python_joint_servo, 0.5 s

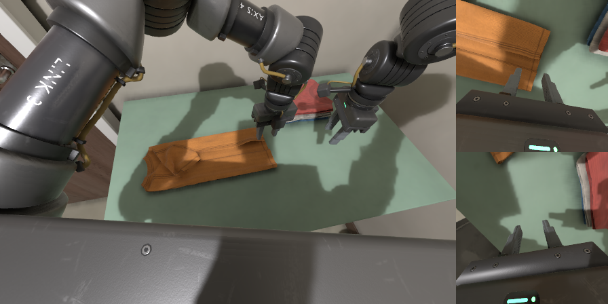R joints 123 40 -121 127 -69 15 -98, 435 -281 132, 0 0 -100, 100 0 0, 43. L joints 115 -20 -120 83 -54 28 33, 462 -104 81, -1 1 -100, 31 -95 -1, 43. Torso joints 629. Base. Camera 118 3 529, 51 3 -86, 5 -100 0
right.servo_j([2.153, 0.705, -2.112, 2.211, -1.200, 0.264, -1.704])
right.gripper.move(0.043)
left.servo_j([2.005, -0.345, -2.095, 1.452, -0.948, 0.490, 0.582])
left.gripper.move(0.043)
torso.move(0.629)
base.move(0.000, 0.000, 0.000)

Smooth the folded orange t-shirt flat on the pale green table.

left.servo_j([1.918, -0.391, -2.075, 1.350, -1.043, 0.463, 0.460])
